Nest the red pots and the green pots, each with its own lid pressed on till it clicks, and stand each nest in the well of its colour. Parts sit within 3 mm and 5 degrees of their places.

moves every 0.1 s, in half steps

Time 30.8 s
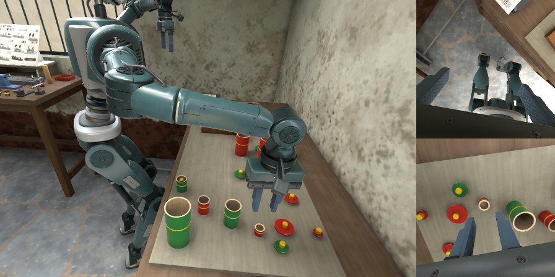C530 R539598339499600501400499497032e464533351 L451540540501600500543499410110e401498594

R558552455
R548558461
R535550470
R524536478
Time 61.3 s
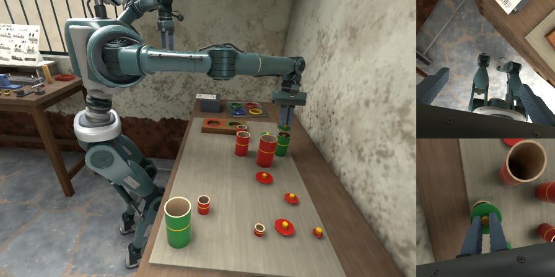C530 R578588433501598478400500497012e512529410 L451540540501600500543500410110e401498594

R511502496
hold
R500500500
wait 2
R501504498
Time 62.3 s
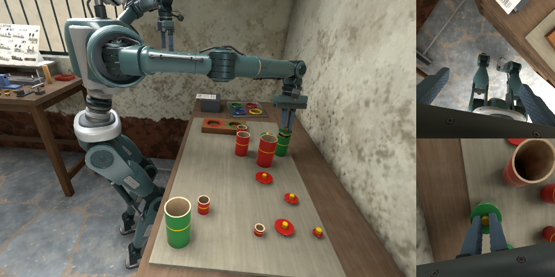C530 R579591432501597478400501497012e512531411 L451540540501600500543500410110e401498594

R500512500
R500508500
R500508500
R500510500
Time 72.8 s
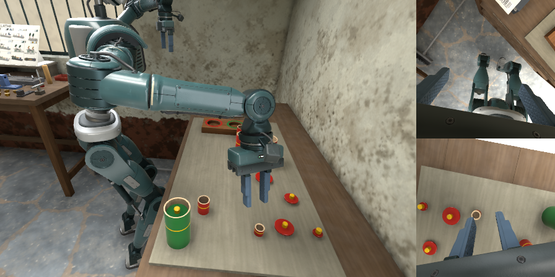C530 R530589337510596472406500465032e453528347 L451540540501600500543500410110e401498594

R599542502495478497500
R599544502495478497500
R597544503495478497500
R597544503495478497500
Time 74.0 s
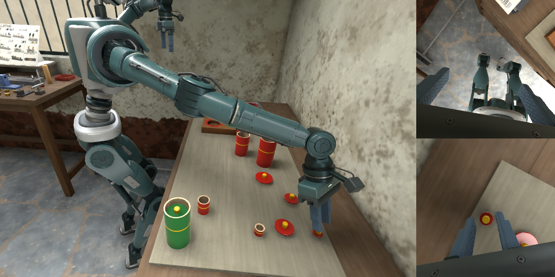C530 R577610339521593471420500440032e494542373 L451540540501600500543500410110e401498594

hold
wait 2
R498500499
hold
hold
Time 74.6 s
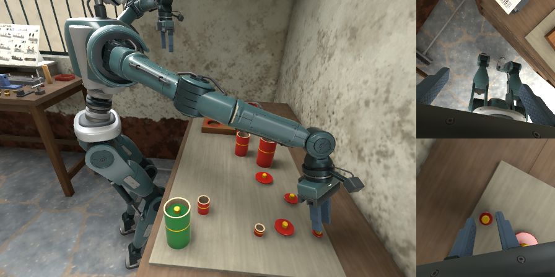C530 R576610339522593471420500440032e494541373 L451540540501600500543500410110e401498594

hold
R501508498
R503514499503498499500
R504520500
R503520499500500500500
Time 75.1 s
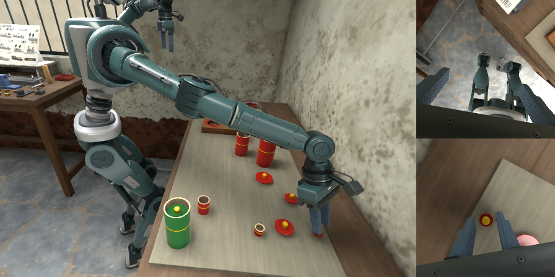C530 R577612339522593472421501439032e495543374 L451540540501600500543500410110e401498594

R502516501
R502510501
hold
R500502500
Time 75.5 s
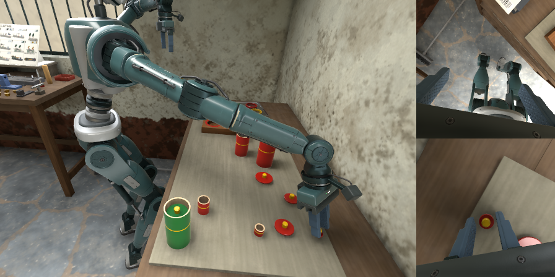C530 R577615339522593472421500439032e496545376 L451540540501600500543500410110e401498594

hold
R500500500500500500468
hold
hold
hold
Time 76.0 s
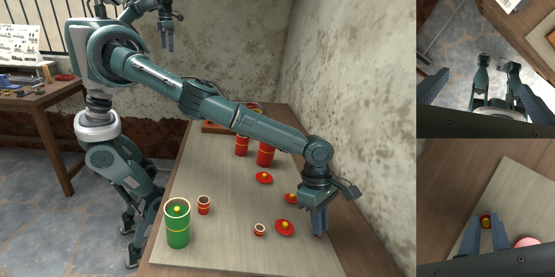C530 R577615339522593472421500439013e496545376 L451540540501600500543500410110e401498594

hold
hold
R500494500
R497486501
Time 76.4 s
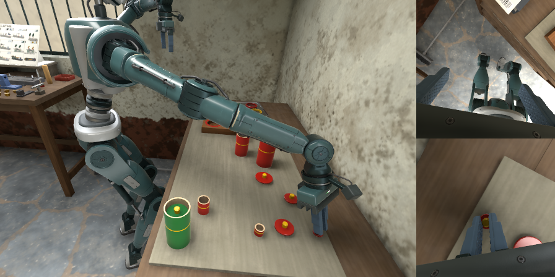C530 R577614339522593472421500439012e496544376 L451540540501600500543500410110e401498594

R494470499500502500500
R485454499500506500500
R471448499500510500500
R453452501500516500500
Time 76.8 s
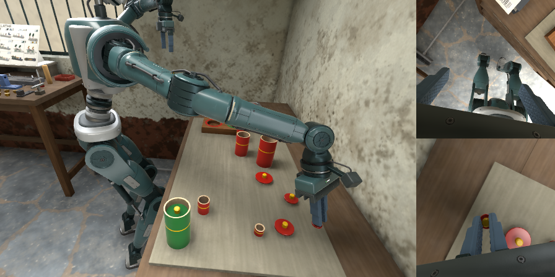C530 R573605339521593470418500443012e491539369 L451540540501600500543500410110e401498594

R433464500500522500500
R414480502500528500500
R405494502502532501500
R401502502502534501500
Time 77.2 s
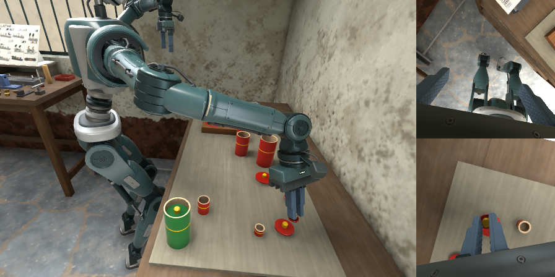C530 R555601339514593467408501461012e476533357 L451540540500600500543500410110e401498594

R410506502500528500500
R425512503500522500500
R443514503502516501500e461496483
R462512501
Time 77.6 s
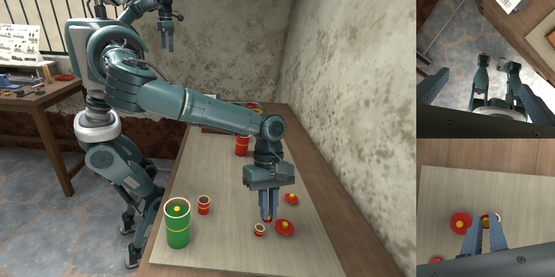C530 R540604339509593466403501475012e465530351 L451540540501600500543499410110e401498594

R479508501499504502500
R491504500
R499502502500500500500
hold
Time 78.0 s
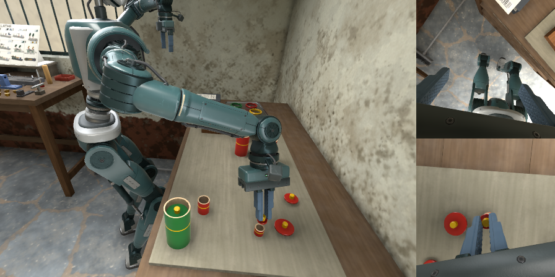C530 R538604339509593465403500476012e463530350 L451540540501600500543500410110e401498594

hold
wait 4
R500506500
R500514500
R498518499
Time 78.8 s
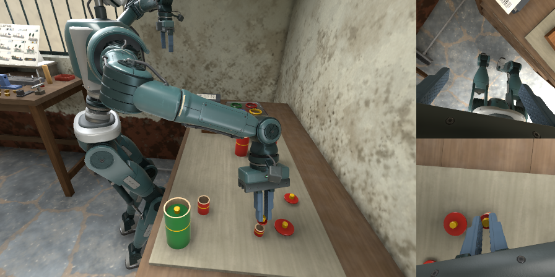C530 R538606339509593465403500476012e463530350 L451540540501600500543500410110e401498594

R498518499
R500516500
R500514500
R500512500
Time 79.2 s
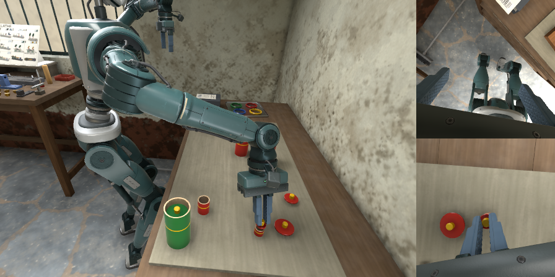C530 R538609339509593465403500476012e464530351 L451540540501600500543500410110e401498594

R500510500
R500508500
R500510500
R501510498
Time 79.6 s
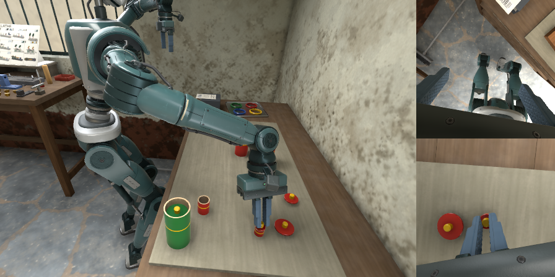C530 R538611339509593465403500476012e465531351 L451540540501600500543500410110e401498594

R501510498
R501512498
R501514498
hold
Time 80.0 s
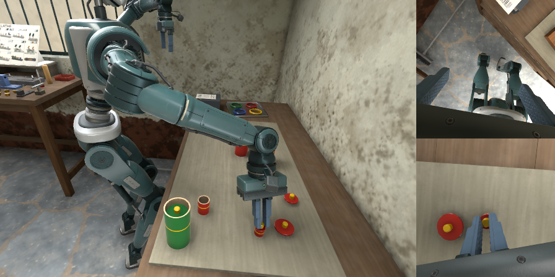C530 R538611339509593465403501476012e465531351 L451540540501600500543499410110e401498594

hold
hold
R498500499
R498488499501500503500
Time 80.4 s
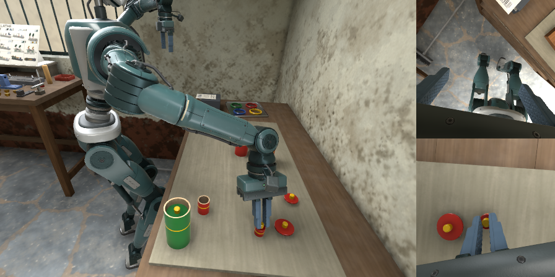C530 R538611339509593465403500476012e465531351 L451540540501600500543500410110e401499594

R492466503
R482446509500504500500
R461440521500508500500e453490483
R441442529500512500500e442492482
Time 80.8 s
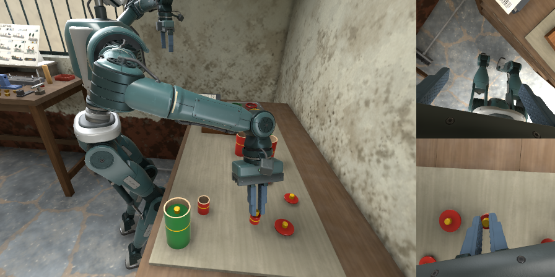C530 R532601342507593465402500480012e459529349 L451540540501600500543500410110e401498594

R426448537500514500500
R420456541500516500500
R415470545500516500500
R414488543499516502500
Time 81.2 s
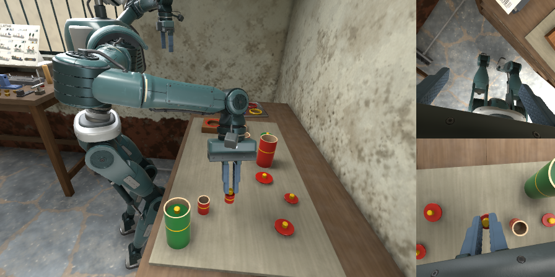C530 R515593350504593464400501490012e446526346 L451540540500600500543500410110e401498594

R423504538501514503500e451492496
R438510532502512501500e461500498
R455512524
R470510516
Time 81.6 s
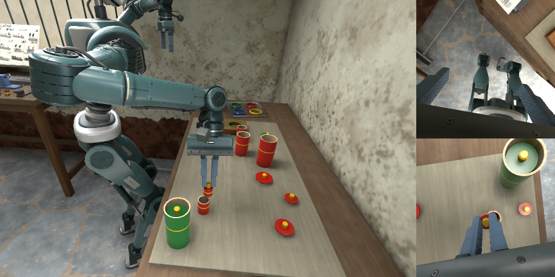C530 R504594355501593464400500497012e437525345 L451540540500600500543500410110e401498594

R486506506499502502500
R495504502
hold
R500500500
R500500500
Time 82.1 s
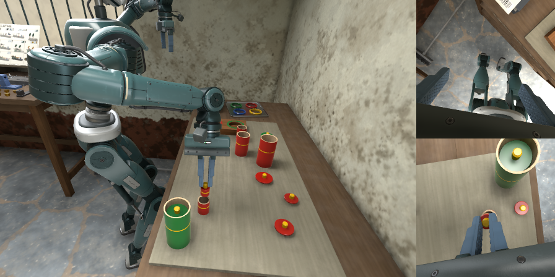C530 R502595356500593464400500498012e436525345 L451540540501600500543500410110e401498594

R498506499498500499500
R496512498497500496500
R496516498
R498518499498500499500
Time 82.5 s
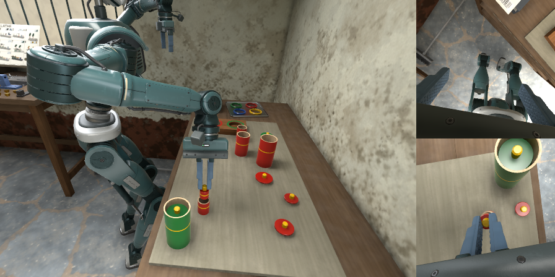C530 R501598356502593463400501498012e436524345 L451540540501600500543500410110e401498594

R500518500
R500514500
R500510500
R500508500
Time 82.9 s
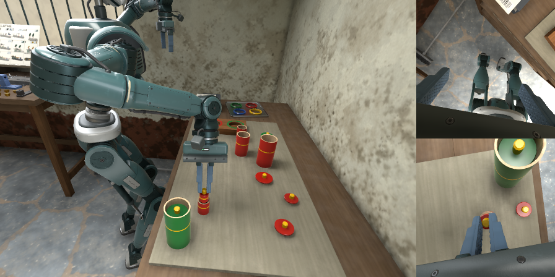C530 R501600356502593462400501498012e437524345 L451540540501600500543500410110e401498594

R500510500
R500512500
R500518500
R500522500
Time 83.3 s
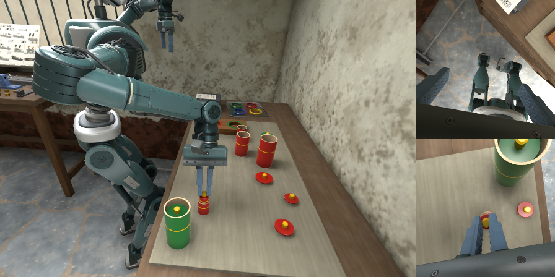C530 R501604356501593462400501498012e439524345 L451540540501600500543500410110e401498594

R500522500
R500518500
R500512500
R500510500
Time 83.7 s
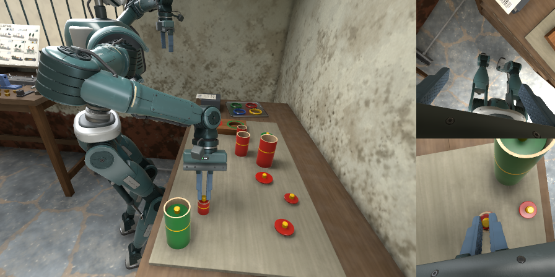C530 R502607356502593462400501498012e440525345 L451540540501600500543500410110e401498594

R500508500
R500506500
hold
hold
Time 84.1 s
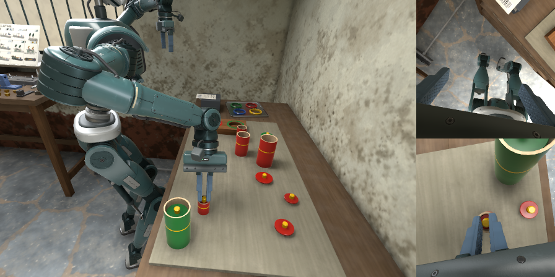C530 R502608356502593462400501498012e441525346 L451540540501600500543500410110e401498594

R500500500500500500510
R500500500500498500507
hold
R498502499500500500500
R498500499
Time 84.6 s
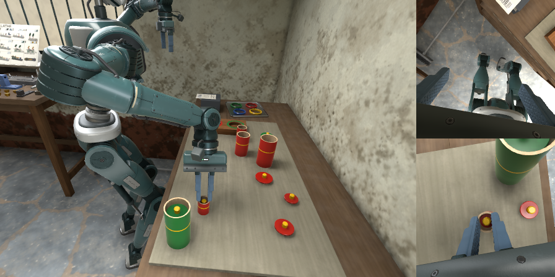C530 R502608356502593463400501497019e441525346 L451540540501600500543500410110e401498594

R498492499
R500480500499500502500e492504498
R497464501501502503500e483504498
R493458501
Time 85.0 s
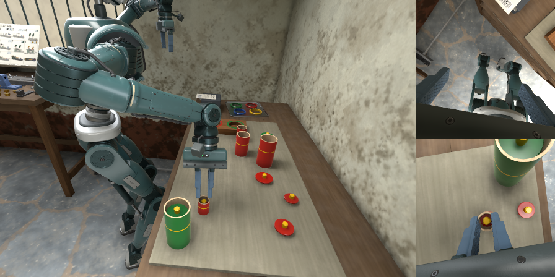C530 R501604356501593463400500498019e439525345 L451540540501600500543500410110e401498594

R478472500506506501500
R462490499510512498513
R445512498514518498500
R436528498516522499500e437500505
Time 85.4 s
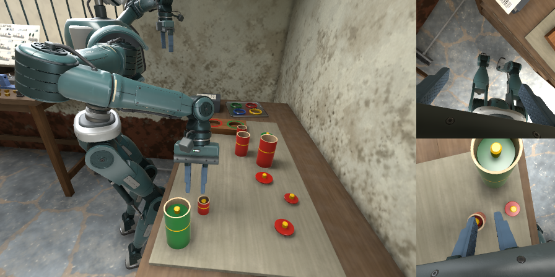C530 R494601356499595469400500506032e430523346 L451540540501600500543500410110e401498594

R439538497514520498500
R450540498510514498500
R465532498507508499500
R476522499504506500500
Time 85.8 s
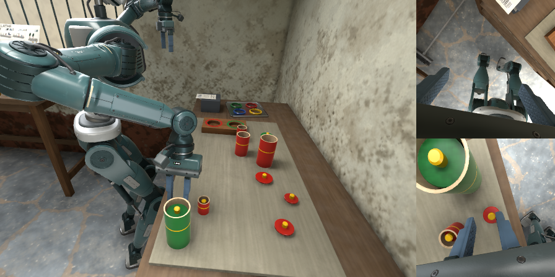C530 R484608355496597476401500516032e421523347 L451540540501600500543500410110e401498594

R489512499
R496504500
hold
hold
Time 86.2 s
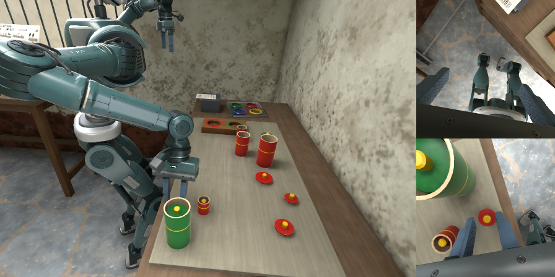C530 R482610355496597478402500518032e420523347 L451540540501600500543500410110e401498594

R500506500
R500514500
R499520502
R499520502
